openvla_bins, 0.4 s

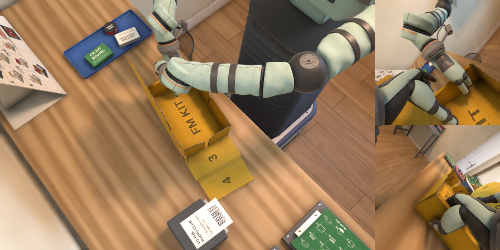R -31 -142 1096, -9 45 89, 47 81 -36, 4, tips 12 31 103, 18 47 104, 3 48 103. L -62 -128 1012, 1 39 92, 58 75 -33, 59, tips 12 10 103, 13 -87 104, 5 -36 63. Base. Camera 979, -1 -40 -92

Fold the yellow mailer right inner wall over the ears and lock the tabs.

128 128 128 128 128 128 27 126 113 134 129 142 134 128 135 130 158 170 110 129 118 132 107 128 115 118 128 140 119 128 128 128 128 128 128
